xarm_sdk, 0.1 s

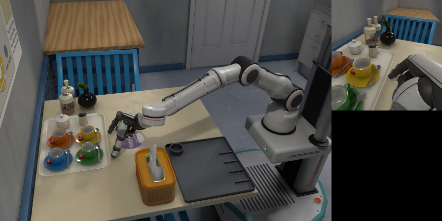R 892 33 776, 51 -1 -86, 0 -100 0, 94, tips 22 -13 176, 22 144 177, 8 62 106, -14 57 94, -31 55 84. Base. Camera 951 1082 1655, -22 -79 -57, -97 25 3
arm.set_servo_cartesian([891.7, 32.5, 776.5, 179.8, -30.6, -0.1])
arm.set_gripper_position(588)
arm.move_thumb(21.8, -12.6, 176.0)
arm.move_index(21.7, 144.2, 177.2)
arm.move_middle(8.4, 61.8, 105.6)
arm.move_ring(-14.0, 57.1, 93.8)
arm.move_little(-30.6, 55.3, 84.5)
base.move(0.0, 0.0, 0.0)

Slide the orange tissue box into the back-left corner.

arm.set_servo_cartesian([860.9, 32.5, 798.3, 179.9, -30.1, -0.2])
arm.set_gripper_position(459)
arm.move_thumb(21.8, 1.4, 177.0)
arm.move_index(21.7, 129.2, 178.2)
arm.move_middle(8.8, 61.4, 104.9)
arm.move_ring(-14.1, 57.1, 93.8)
arm.move_little(-30.3, 55.3, 84.5)
